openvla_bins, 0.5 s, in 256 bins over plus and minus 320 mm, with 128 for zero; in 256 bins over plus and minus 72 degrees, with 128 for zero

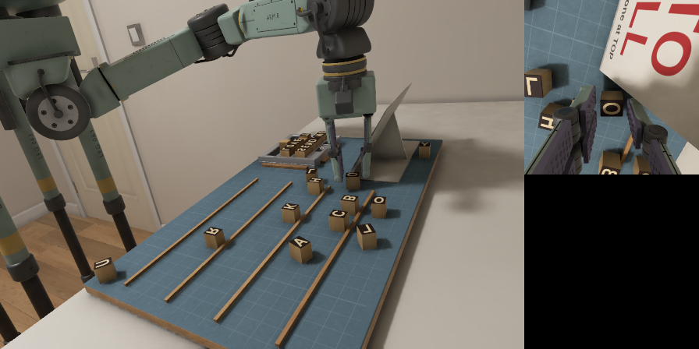R 148 -13 580, 17 90 39, 95 -5 -30, 29. Base. Camera 295, -16 -91 -39

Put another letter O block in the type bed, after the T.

128 128 128 128 128 128 28 128 128 128
